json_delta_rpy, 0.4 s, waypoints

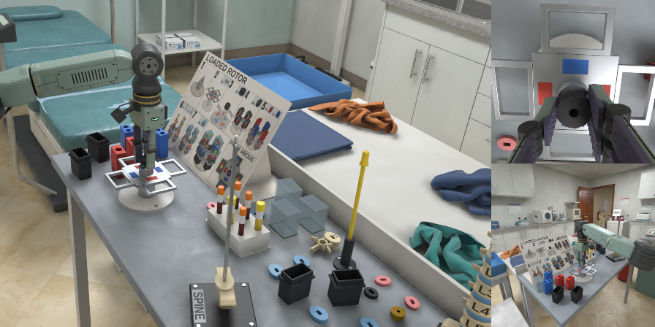R 667 310 116, 0 0 -100, -11 99 0, 29. Base. Camera 249 -858 788, 45 75 -48, 88 -47 8

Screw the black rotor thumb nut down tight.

{"arm": {"position": {"x": -0.7, "y": 1.0, "z": 0.0}, "rotation": {"roll": 0.1, "pitch": 0.1, "yaw": 18.1}, "grip": 0.37}}
